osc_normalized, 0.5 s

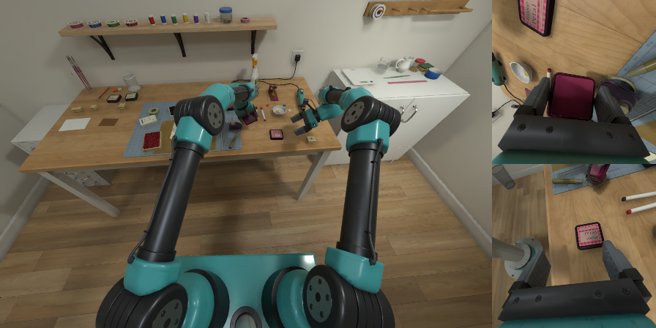R 753 -280 104, 0 83 -57, 100 0 0, 88. L 835 -39 100, 21 -37 -91, -17 90 -40, 75. Camera 43 -2 742, 59 -1 -81, -2 -100 0

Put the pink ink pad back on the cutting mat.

[-0.445, -0.539, 0.229, -0.138, -0.008, 0.002, -0.87, 0.080, 0.062, -0.001, 0.261, -0.257, -0.439, -0.27]
